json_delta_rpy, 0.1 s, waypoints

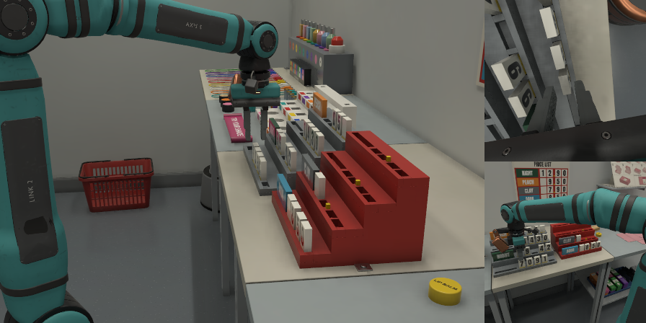R 399 422 83, 0 0 -100, -95 -30 0, 26. Camera 624 -823 432, -19 93 -31, 98 20 -1

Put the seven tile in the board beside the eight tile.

{"arm": {"position": {"x": 0.5, "y": 0.2, "z": -0.3}, "rotation": {"roll": -0.3, "pitch": 0.3, "yaw": 0.0}}}
